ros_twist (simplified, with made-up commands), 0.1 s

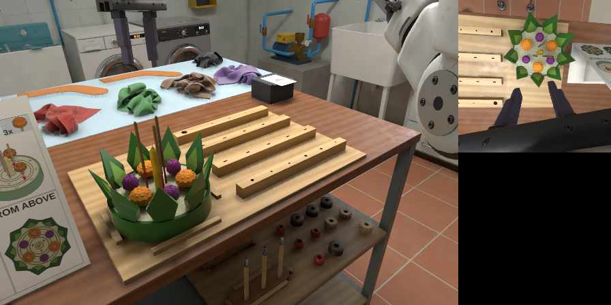R 727 153 1144, -14 7 -99, -27 96 11, 44. Base. Camera 153 367 1273, 71 -50 -50, -59 -81 -3

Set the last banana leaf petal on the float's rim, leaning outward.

finished: true
